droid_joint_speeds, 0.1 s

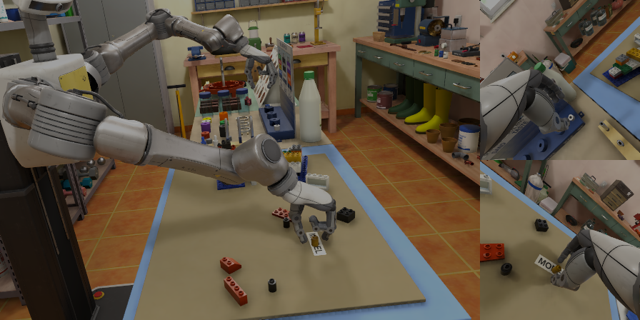R joints 72 76 -95 95 58 -33 58, 722 -440 32, 0 1 -100, 100 1 0, 17, tips 15 27 134, 16 74 135, 7 47 80, -11 43 71. L joints 97 77 -92 114 74 -52 55, 684 271 228, 0 0 -100, -98 21 0, 44, tips 14 -21 134, 26 -81 135, 7 -81 135, -11 -44 71. Torso joints 677. Base. Camera 575 -1170 520, 0 93 -37, 99 -4 -9

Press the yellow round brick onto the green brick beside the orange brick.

[-0.02, -0.02, 0.00, -0.03, -0.01, 0.02, 0.00, 0.92, 0.000, 0.040, 0.000, 0.000, -0.030, 0.000, 0.000, 0.000, 0.000, 0.000, 0.000, 0.000, 0.00, 0.00, 0.00, 0.00, 0.00, 0.00, 0.00, 0.58, 0.000, 0.000, 0.000, 0.000, 0.000, 0.000, 0.000, 0.000, 0.000, 0.000, 0.000, 0.000, -0.001, 0.000, 0.000, 0.00]
